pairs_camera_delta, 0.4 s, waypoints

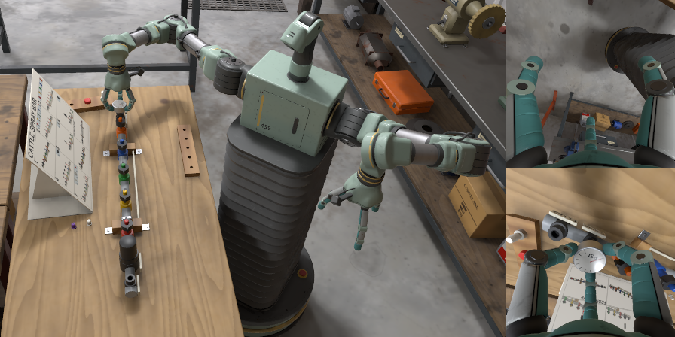R -480 -228 1794, -12 70 70, 12 71 -69, 43, tips 0 -30 146, 25 14 146, -26 15 146. L 249 127 1258, -13 70 70, -88 -40 24, 142, tips 0 82 147, 71 -41 147, -71 -41 147. Base. Camera 2154, 13 -70 -70

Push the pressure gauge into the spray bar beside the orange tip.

R: position x=-1 y=+4 z=+4 grip=-15 thumb thumb_x=+0 thumb_y=+20 thumb_z=-9 index index_x=-23 index_y=-14 index_z=-12 middle middle_x=+24 middle_y=-16 middle_z=-13 | L: position x=+0 y=+0 z=+0 rotation rx=+0.1 ry=+0.0 rz=+0.0 | base forward=+0 left=+0 turn_left=+0.0
